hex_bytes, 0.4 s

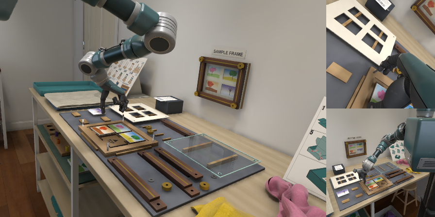R -187 305 985, 1 100 -3, 80 0 60, 68, tips 15 5 124, 24 88 126, 6 88 126, -10 40 66, -21 39 59. Base. Camera 1188, 3 27 96, 100 -10 0

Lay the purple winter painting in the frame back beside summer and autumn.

CA680C7D680C846801493800800800800800800800800800800800800800800800800800800
